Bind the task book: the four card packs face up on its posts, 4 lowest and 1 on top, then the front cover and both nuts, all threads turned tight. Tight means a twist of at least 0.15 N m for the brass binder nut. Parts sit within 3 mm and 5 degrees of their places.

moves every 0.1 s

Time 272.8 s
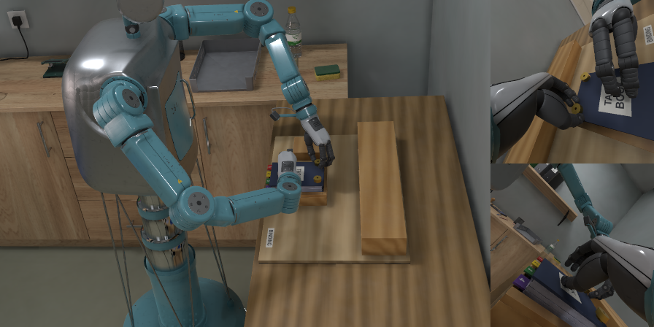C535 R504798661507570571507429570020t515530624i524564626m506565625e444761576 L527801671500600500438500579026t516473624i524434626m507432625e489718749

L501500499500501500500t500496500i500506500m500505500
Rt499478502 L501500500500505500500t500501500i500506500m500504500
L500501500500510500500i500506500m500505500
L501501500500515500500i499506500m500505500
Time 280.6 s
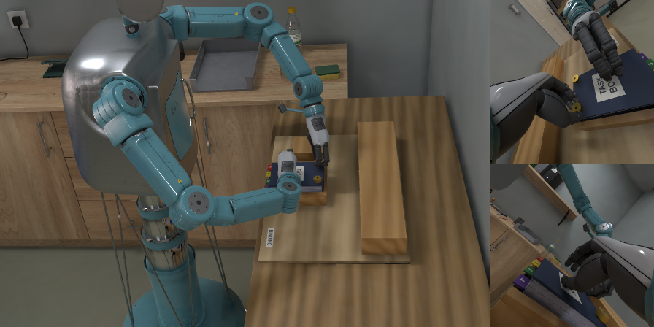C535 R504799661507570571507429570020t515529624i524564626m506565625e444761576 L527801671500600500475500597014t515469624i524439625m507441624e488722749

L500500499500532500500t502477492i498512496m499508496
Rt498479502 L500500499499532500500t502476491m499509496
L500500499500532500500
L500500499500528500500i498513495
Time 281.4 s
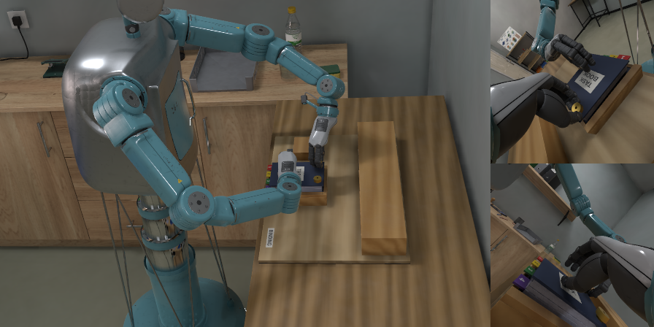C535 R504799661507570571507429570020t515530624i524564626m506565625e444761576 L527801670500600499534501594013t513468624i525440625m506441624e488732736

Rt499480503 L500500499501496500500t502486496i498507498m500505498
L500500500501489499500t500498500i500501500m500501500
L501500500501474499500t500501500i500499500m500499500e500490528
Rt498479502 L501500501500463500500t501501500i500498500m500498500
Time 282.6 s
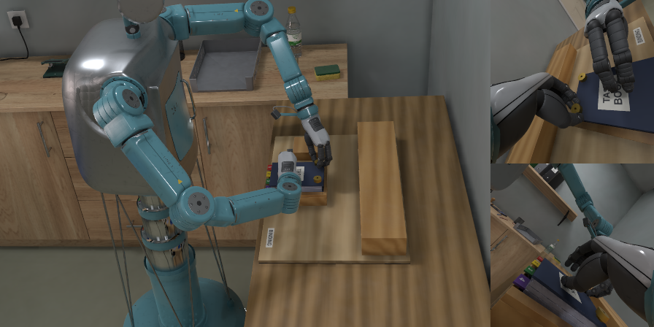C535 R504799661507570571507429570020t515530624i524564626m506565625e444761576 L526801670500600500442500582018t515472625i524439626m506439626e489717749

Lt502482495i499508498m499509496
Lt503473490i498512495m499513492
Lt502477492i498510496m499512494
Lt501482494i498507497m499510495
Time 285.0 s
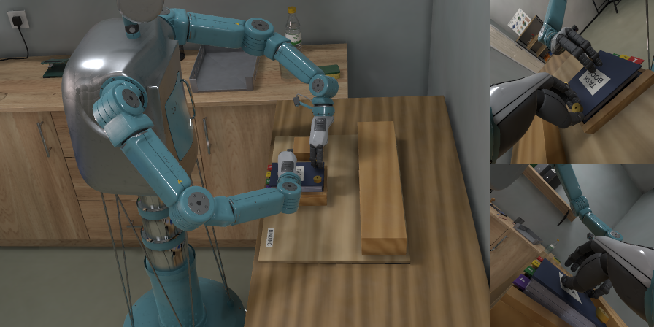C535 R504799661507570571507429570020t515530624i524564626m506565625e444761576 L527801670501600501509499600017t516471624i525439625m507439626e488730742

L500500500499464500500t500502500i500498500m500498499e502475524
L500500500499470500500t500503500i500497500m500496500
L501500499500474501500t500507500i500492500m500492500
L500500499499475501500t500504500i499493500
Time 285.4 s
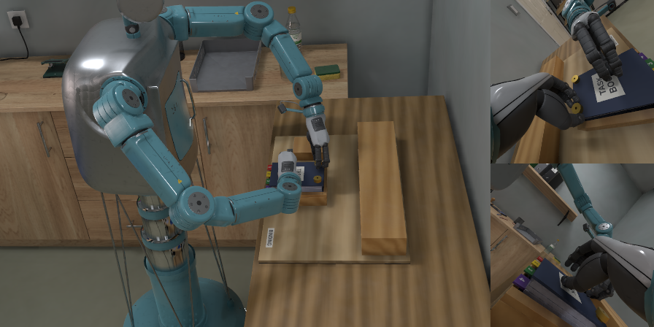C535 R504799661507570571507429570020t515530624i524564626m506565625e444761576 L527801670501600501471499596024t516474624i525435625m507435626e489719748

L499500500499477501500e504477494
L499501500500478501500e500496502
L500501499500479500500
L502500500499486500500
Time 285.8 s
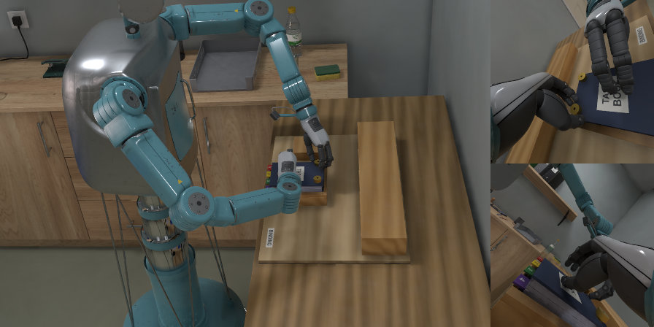C535 R504799661507570571507429570020t515530624i524564626m506565625e444761576 L526801670500600500443500582032t516476624i524430625m507430626e490716748

L503499500499494500500
Lt499500500
hold
hold
Lt500495500i500505500m500506500
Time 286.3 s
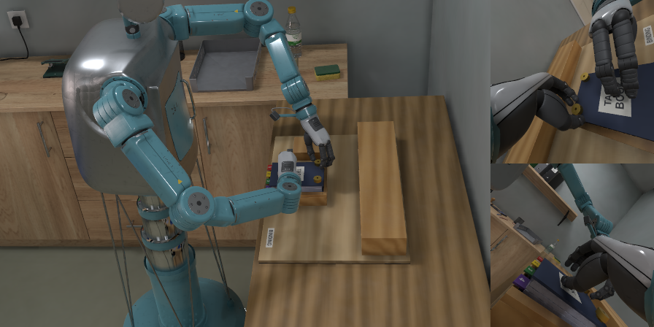C535 R504799661507570571507429570020t515530624i524564626m506565625e444761576 L527800670500600499438500579032t515476624i524430625m507430626e489717749

L502501500
Li500505500m500506500
Rt499479503 Lt500496500i500505500m500506499
Lt500501500i500505500m500506500
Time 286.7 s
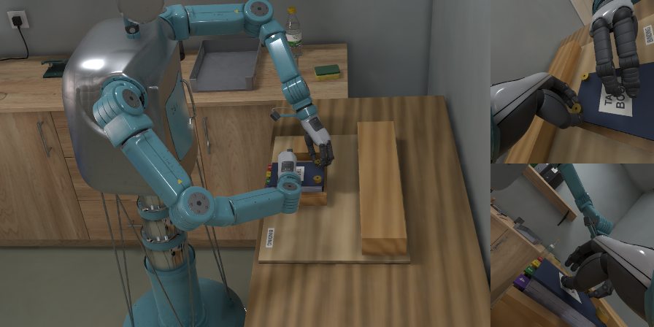C535 R504798661507570571507429570020t515530624i524564626m506565625e444761576 L527801670500600500438500579020t515472624i524437625m507438625e489717749

Li500505500m500506500
L500500500500505500500i500505500m500505500
L500501500500510500500i500506500m500500499
Rt498478501 L500501500501515500500t500495499i499502499m499504498
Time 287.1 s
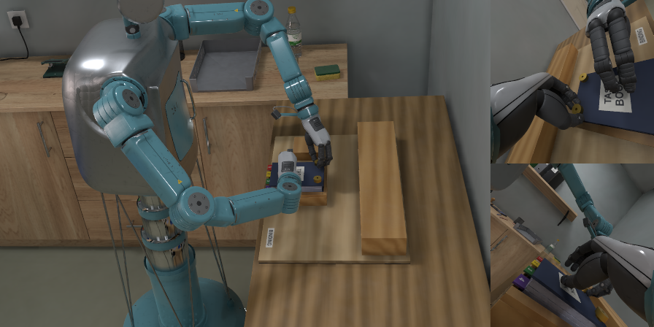C535 R504798661507570571507429570019t516531625i524564626m506565625e444761576 L527800670500600499444501583018t515473624i524441626m507441626e490716748

L501501501501519500500t501485496i498506497m499508496e501496495
L502500500500521500500t502476492i497510495m499513494e497516505
L502500500500525500500t501481495i498510497m500510496e494534508
Rt498478501 L501500500500529500500t500483495i499509497m500508497
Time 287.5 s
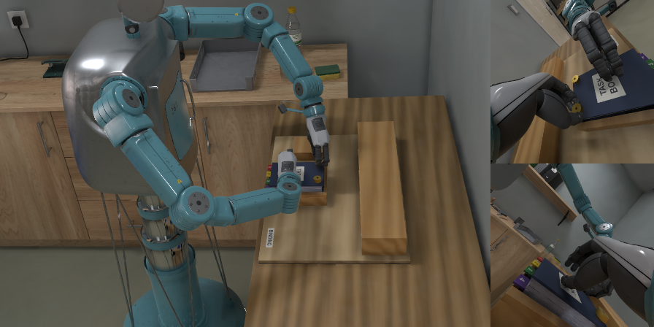C535 R504798661507570571507429570020t515530624i524564626m506565625e444761576 L527801670500600500476499597014t517471624i524440625m506443625e489721748

L501500500499532500500t500482495i498510497
L500500499499533500500t500480493i498512495m499510495
L500500499500533500500t501478492i497513495m499510495
L500500499500531499500t501479493
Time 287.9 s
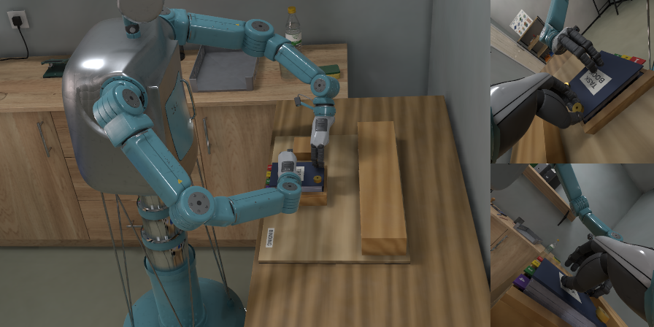C535 R504799661507570571507429570020t515530624i524564626m506565625e444761576 L527801670499600500522501598013t516469624i524440625m506444625e488731742

L500500500500521499500t500485495i498510496m500506497
L500500500
hold
hold
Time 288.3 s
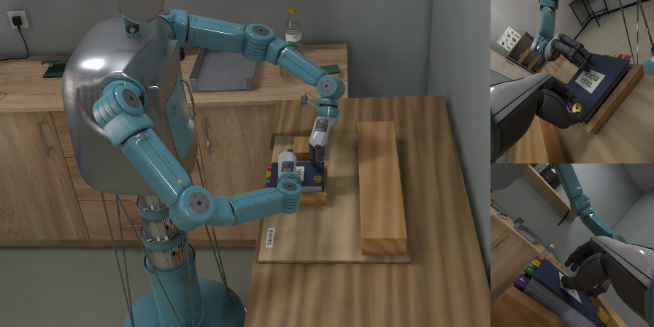C535 R504799661507570571507429570020t515530624i524564626m506565625e444761576 L527801670500600499534501594013t515470624i524440625m507444625e488732736

L500500501500495500500t500491497i499506498m499504498
L500500501500488500500t500499500i500501500m500501500
Rt497478502 L501500501501475500500t500501500i500499500m500499500e500490526
L501500501501463500500t501501500i500498500m500499500
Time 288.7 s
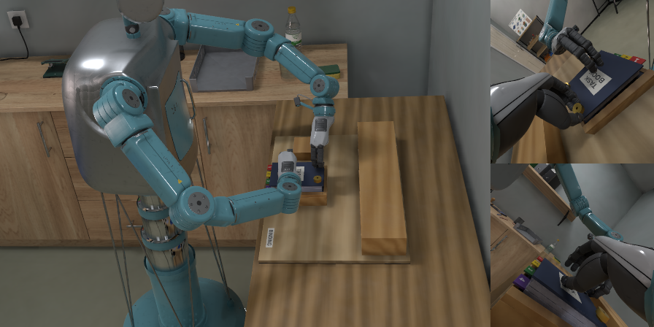C535 R504799661507570571507429570020t515530624i524564626m506565625e444761576 L527801670500600501509499600016t514472624i524439626m507442625e488730742

L500500501500463500500t501502500i500498500m500498500e502475525
L500500501499469500500t501502500i500498500m500497500
L501500500499474500500t501506500i499493500m500489500
Rt498479502 L500501500499475500500t500495501i500505500m500500499
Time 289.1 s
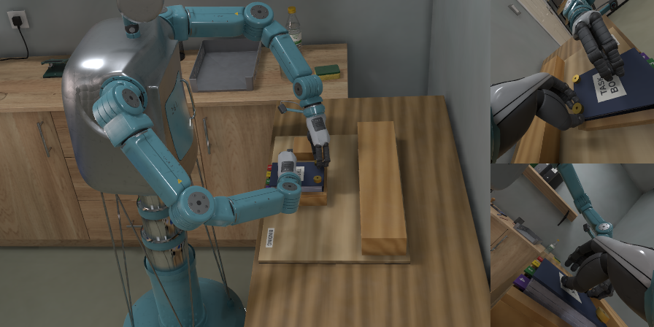C535 R504799661507570571507429570020t515530624i524564626m506565625e444761576 L527801670501600500466500594025t515475624i524434626m506436625e489720748

L499500500500477501500t500495500i500506500m500501500e503480497
L499500500500478501500t500494500i500506500m500501500e500499502
L500501500499479501500t500498500i500505500m500497501
L501500500499486500500t502489497i499506498m500503498
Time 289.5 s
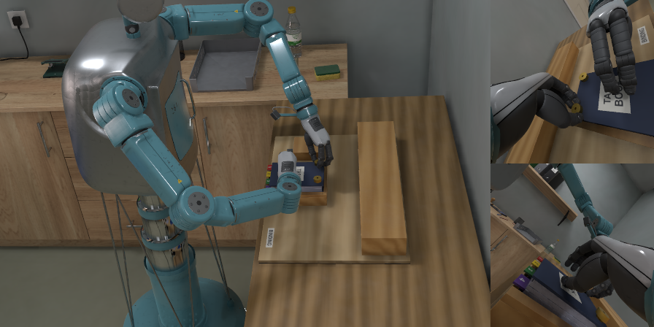C535 R504799661507570571507429570020t515530624i524564626m506565625e444761576 L527801670500600500440500580019t514471625i525440626m506436625e489717749

Lt503479493i498511496m499510496
Lt504476492i497511495m499512496
Lt503481494i498510496m500507498
Lm500506498
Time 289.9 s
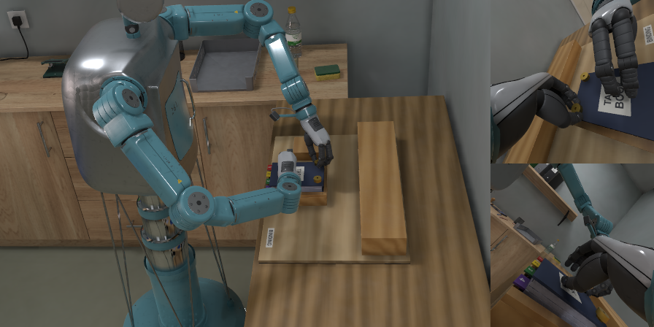C535 R504799661507570571507429570020t515530624i524564626m506565625e444761576 L527801670500600500438500579015t514470624i524441625m506440625e489718749

L502500499500501500500
L502500499500506500500t503480493
L501500499500511500500t504478493i497511496m499507497
Rt499479503 L501500500500516500500t504476491i497512495m499508496e502493495
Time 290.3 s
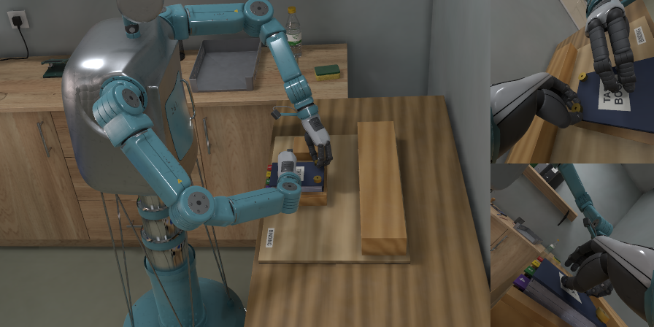C535 R504799661507570571507429570020t515530624i524564626m506565625e444761576 L527801671500600500447500585014t515469624i525440625m506441624e489717749

L502500499500520500500t504474490i497514495m500509496
L502500499500524500500t503476491i497513495m500507497e497517503
L502500499500527500500i497514495
L501500499500530500500t503474490
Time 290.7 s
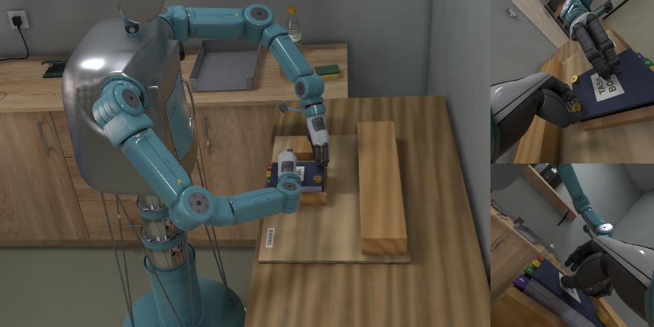C535 R504798661507570571507429570020t515530625i524564626m506565625e444761576 L527801670500600500479500598013t516469624i524440626m506442624e489722749

Rt498479501 L501500499500532500500
L501500498499533500500i497515494
L501500498500532500500
L500500499500528500500
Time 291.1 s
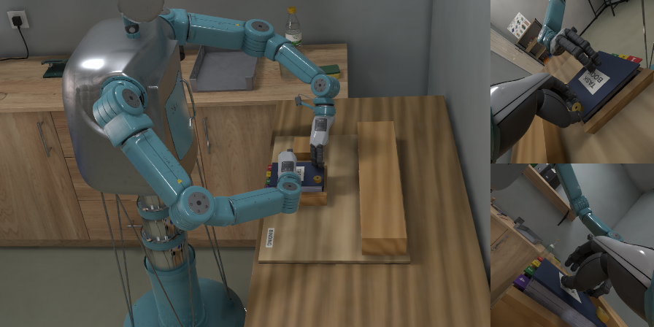C535 R504799661507570571507429570020t515530624i524564626m506565625e444761576 L527801670500600500524500597013t517469624i524439626m506442624e488730741

L500500499500517500500t501475491i497516494
Rt498478501 L500500499500507500500
hold
hold
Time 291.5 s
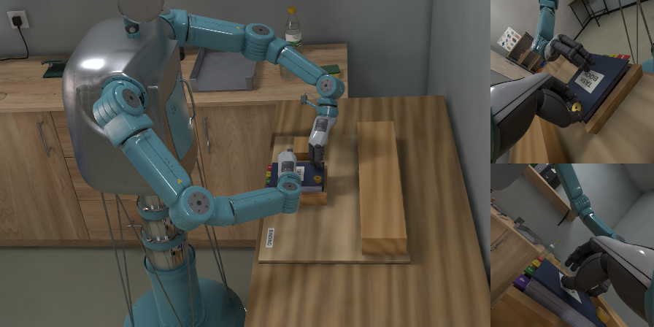C535 R504799661507570571507429570020t515530623i524564626m506565625e444761576 L527801670500600499534501594013t516468624i525439626m506442624e488732736

hold
Rt498479502 L501500499501495500500t501478492i497514495
L501500499501488500500t500490497i498506498m500502499
L501500500500474500500t501500500i500499500m500499500e500491527
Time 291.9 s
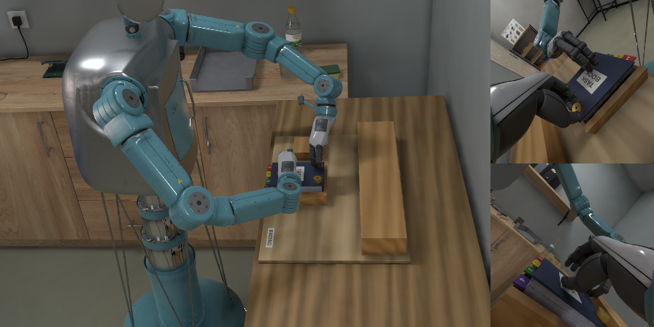C535 R504799661507570571507429570020t515529623i524564626m506565625e444761576 L527801670500600500522500597014t515469624i525440626m506442624e488731739

L501500500500463500500t501501500m500499500
L501500500500464500500t501501500i500498500m500498500e502477524
Rt498480503 L500500500499470500500t501501500i500498500m500497500
L500501500499473500500t501502500i500496500m500496500e505469502
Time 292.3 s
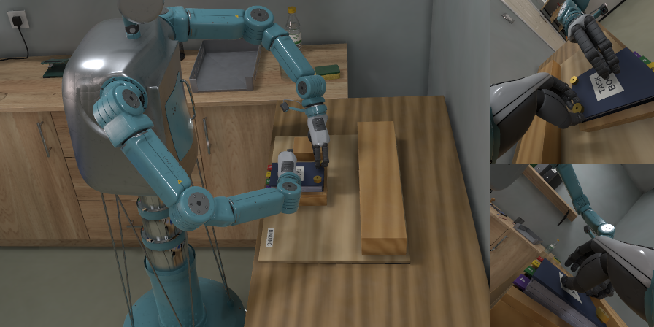C535 R504799661507570571507429570020t515530624i524564626m506565625e444761576 L527801670501600500474500597019t516472625i525437626m506439624e489723748

Rt499480503 L500501501499475501500t500498500i499507500m501502502
L500500500500477501500i499507500m501502502e503480495
L499501500500477501500m500503501e499502504
L500501500500479501500i499502499m500506500
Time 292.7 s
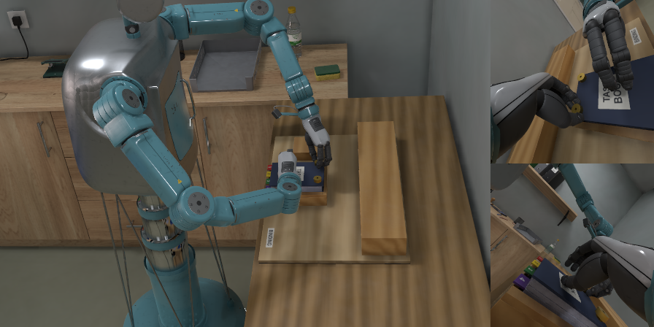C535 R504799661507570571507429570019t516530624i524564626m506565625e444761576 L527801670500600500448500585017t515472625i525440627m507440626e490715748

L501500501499487500500t501492498i499506498m500504498e497514508
Lt502482495i498511496m499509496
Rt498478501 Lt503473490i497515495m499512493
Lt504472490m499513493
Li497515495
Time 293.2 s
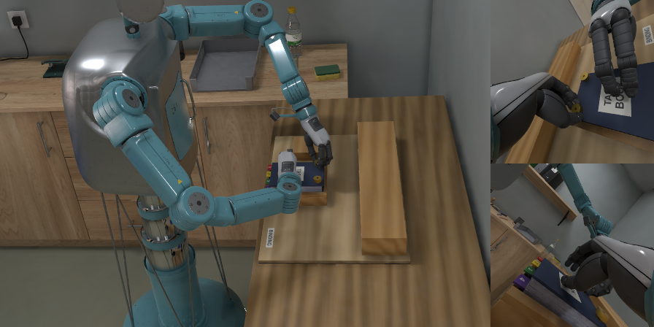C535 R504799661507570571507429570020t515530624i524564626m506565625e444761576 L527801670500600500439500579014t514470624i524442626m507441625e489719750

Li497515494
L501500500500505500500m498513494
L501500500501511500500t504481494i497511496m499509496
Rt498479502 L501501500501516500500t504479493i496512495m499510495
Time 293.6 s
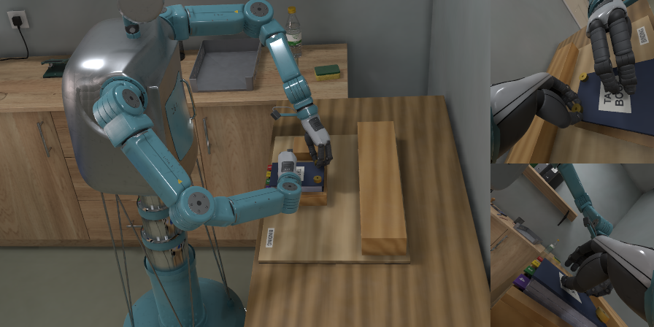C535 R504799661507570571507429570020t515530623i524564626m506565625e444761576 L527801670500600500445500583013t514470624i525442626m506442625e489717749

L502500500500520500500t504481494i496512496m500508496
L502500500500523500500t503479493m499509496e497517503
L502500500500527500500t502478492i497514495
L501500500500530500500t500474491i497516494m499509496
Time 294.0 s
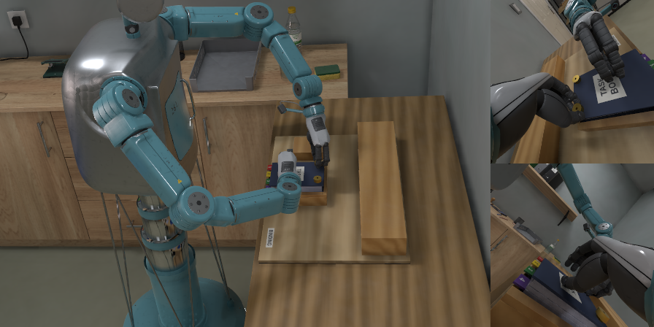C535 R504799661507570571507429570020t515530623i524564626m506565625e444761576 L527801670500600500474500597013t518470624i524440627m506444625e489722749

L501500500500532500500t499473490i497518493
L501500499500533500500t498474490
L501500499500533500500t497475490
L501500499500529500500
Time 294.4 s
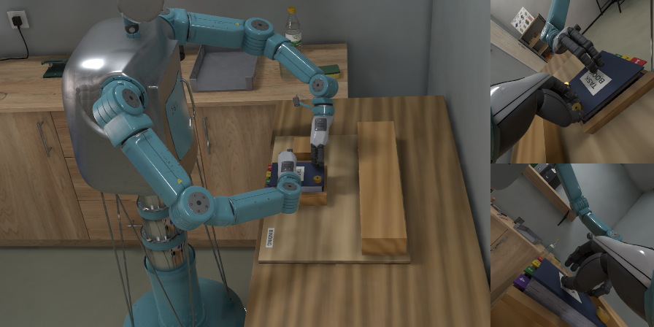C535 R504799661507570571507429570020t515530623i524564626m506565625e444761576 L527801670500600500519500598011t519468624i526441626m505444625e488731741

L501500499500517500500
hold
Rt498480503 Lt495476490
hold
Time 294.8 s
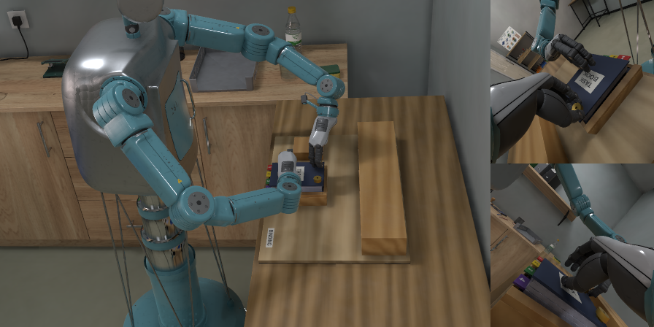C535 R504799661507570571507429570020t515530624i524564626m506565625e444761576 L527801670500600499534501594011t519468624i526441626m505444625e488732736

hold
L501500499
Lt496478492i495515494m500508496
L501500499500497499500t498489497i498507498m500504498
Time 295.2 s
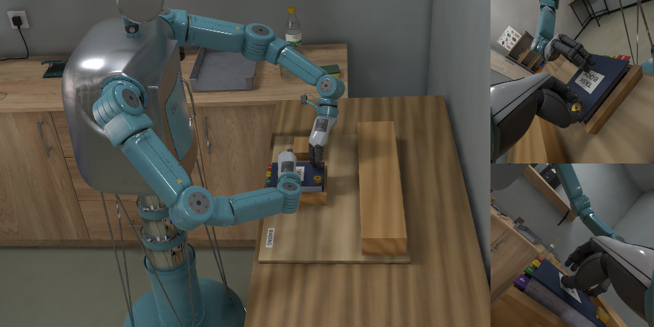C535 R504798661507570571507429570019t515530625i524564626m506565625e444761576 L527801670500600500533500594012t517469624i525441626m505444625e488732736

Rt498479501 L500500500500492499500t501500500i500499500m500499500
L500500500501479500500t501501500i501499500e500492523
L501501500501465500500t501501500i500498500m500498500
L500500500500463500500t501501500i500498500m500498500e502477526
